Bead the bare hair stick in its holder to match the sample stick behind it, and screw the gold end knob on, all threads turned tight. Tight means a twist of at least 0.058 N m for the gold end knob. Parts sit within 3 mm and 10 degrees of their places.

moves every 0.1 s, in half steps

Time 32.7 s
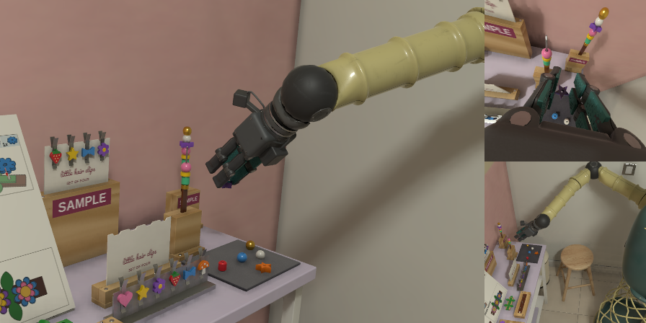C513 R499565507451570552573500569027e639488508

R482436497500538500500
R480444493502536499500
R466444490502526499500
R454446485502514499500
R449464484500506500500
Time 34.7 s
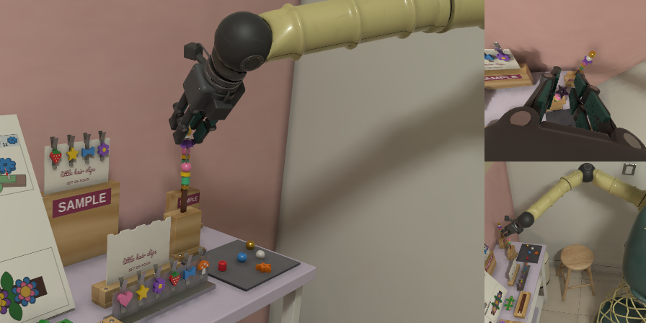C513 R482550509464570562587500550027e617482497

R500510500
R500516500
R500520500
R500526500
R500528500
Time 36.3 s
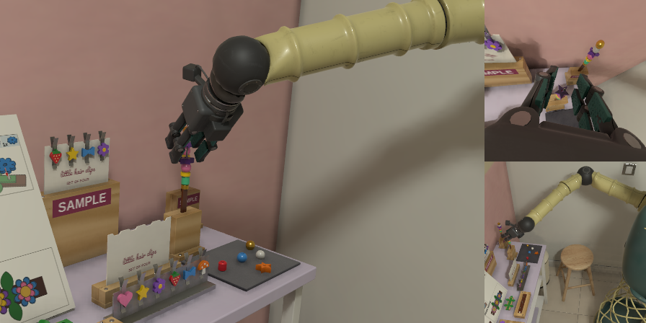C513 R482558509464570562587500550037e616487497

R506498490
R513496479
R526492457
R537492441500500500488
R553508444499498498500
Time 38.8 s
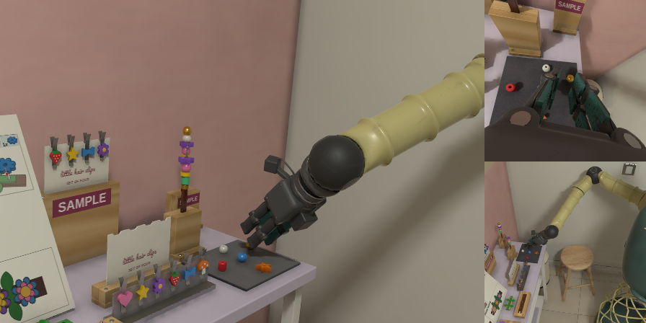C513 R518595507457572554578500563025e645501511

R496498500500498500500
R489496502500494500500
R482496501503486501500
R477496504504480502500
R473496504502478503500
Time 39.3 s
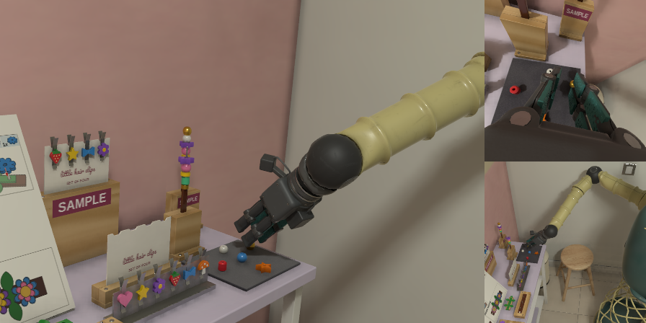C513 R514594507452571551572500569025e645500511

R471496505502478503500
R466500506501486502500
R462504506
R468506505
R483504503
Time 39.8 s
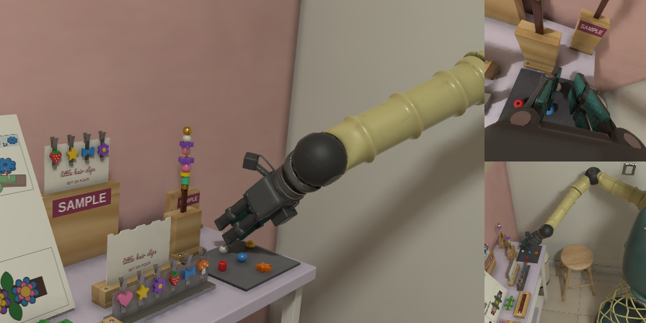C513 R506594509446570546564500576025e641501510

R494500501
hold
R499500498
hold
hold
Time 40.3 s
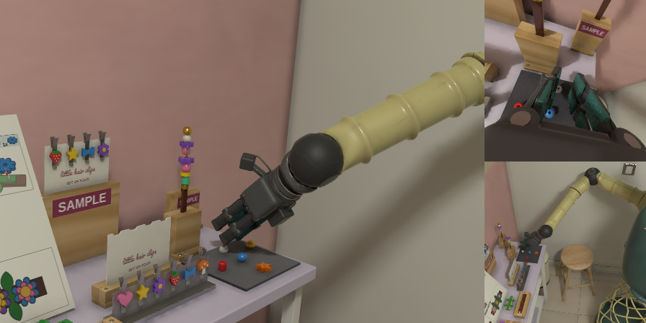C513 R504595509446570546565500576025e640501510

R491496501501498502500
R482494501
R479498500503498501500
R484504500
R493504500500500500500
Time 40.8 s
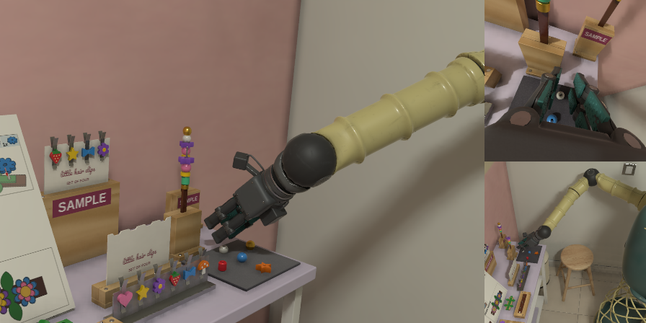C513 R501595509444569546563500577025e638502509

hold
hold
hold
R500506500
R500514500
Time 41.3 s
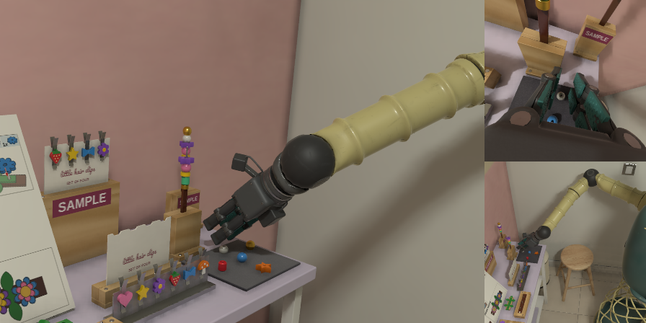C513 R501596509445570546564500577025e637502509

R500518500
R500518500
R500514500
R500510500
hold
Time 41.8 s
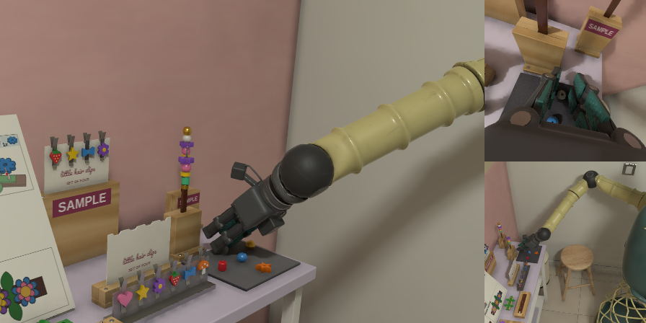C513 R501599510445570546564500577025e637505509

hold
R501498497500500500487
hold
R500500500
R500500500500500500494
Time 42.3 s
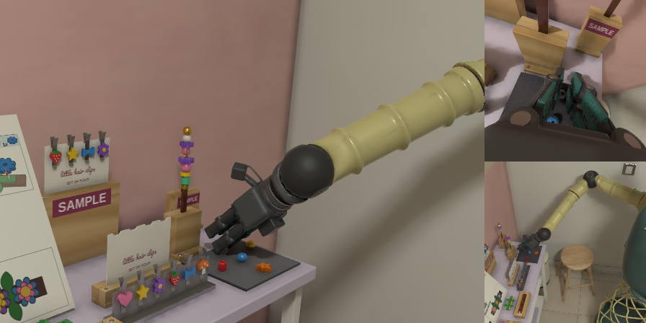C513 R501599510445569546564500577016e637505509

R500498500
R500486500500500500494
R500468500
R496440498500498500500
R492414498
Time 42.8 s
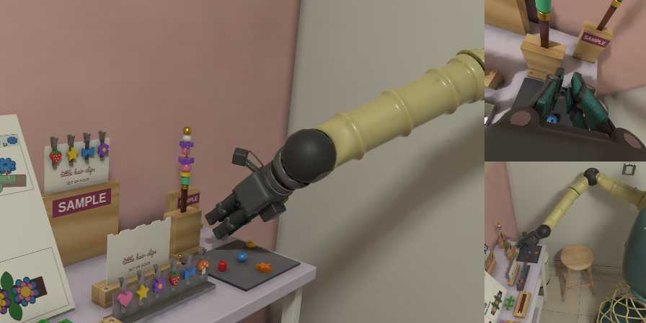C513 R500590509444569545563500578016e638500509

R489396497500498500500
R488390495499498498500
R486390496499496498500e509432492
R482388497500496500500
R473396493500496500500
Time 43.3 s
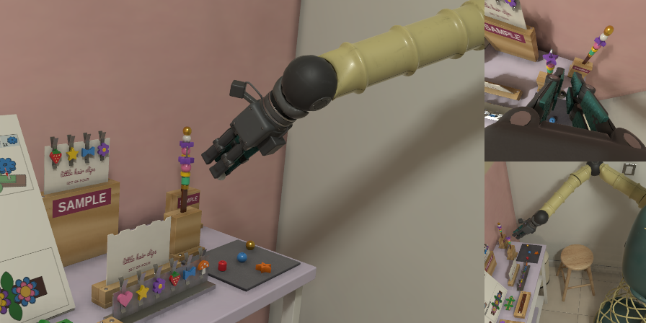C513 R496561509443570544561500579016e640482507

R462408490500496500500
R451434487
R446462487
R457488490
R474496495
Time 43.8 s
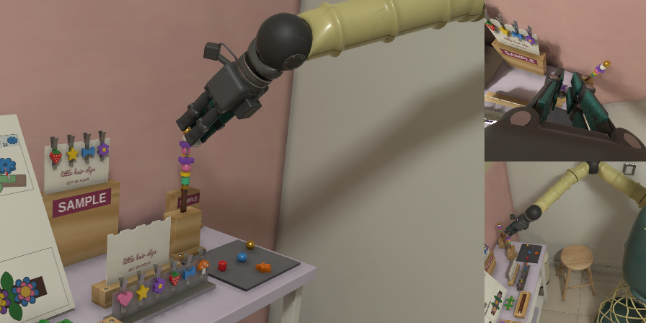C513 R484549506443570543560500580016e632474502

R489500497
hold
hold
hold
hold
R496500505
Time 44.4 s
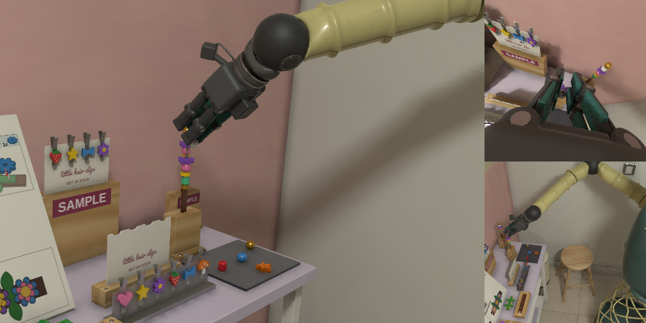C513 R484549506442569543560500580016e630474502

R493500511
R487502514
R488502516
R491500512
R495500507
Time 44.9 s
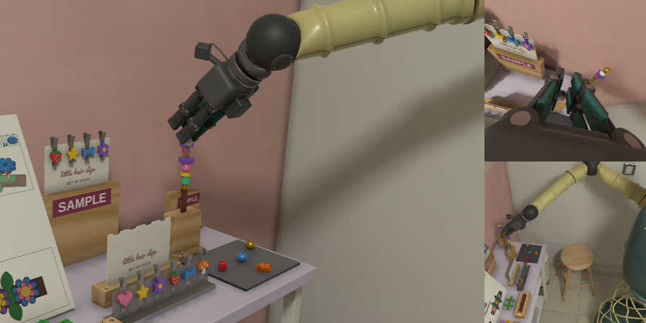C513 R481549509442570543560500580016e629476501

hold
R498502501
R500504500
R500506500
R500510500
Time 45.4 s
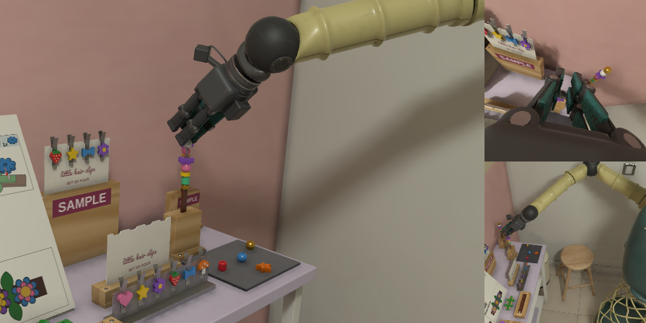C513 R481550510442570543560500580016e628476501

R500512500
R499518498
R499520498
R500518500
R500510500
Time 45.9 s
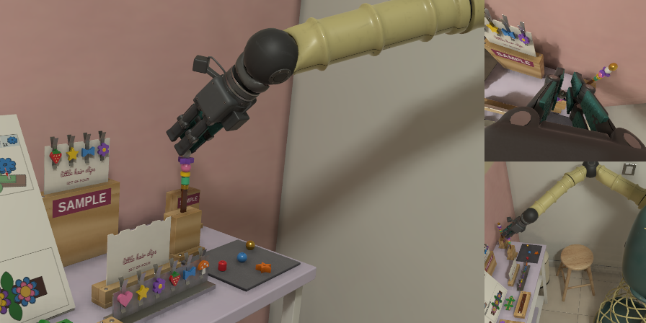C513 R481555510442569543560500580016e628479502

R502506499
hold
R500502500
hold
hold
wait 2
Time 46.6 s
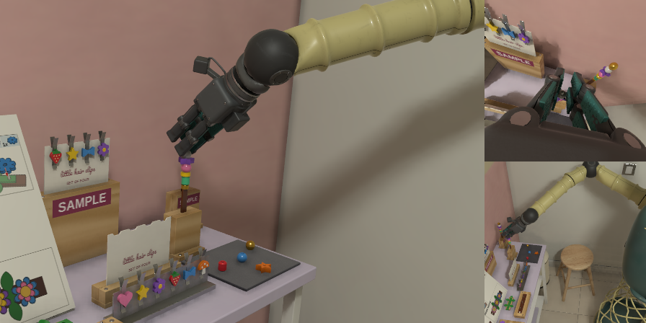C513 R481555509442569543560500580016e628479502

R500500500500500500510
hold
hold
hold
hold
R508498493
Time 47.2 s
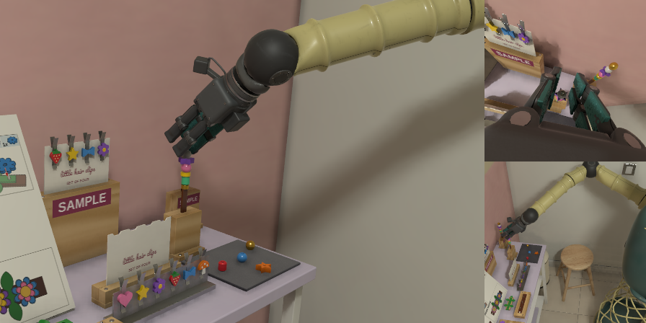C513 R481555510442569543560500580026e628479502

R520496483
R540492470
R558492461
R569508467500502500500
R573530483499504498500
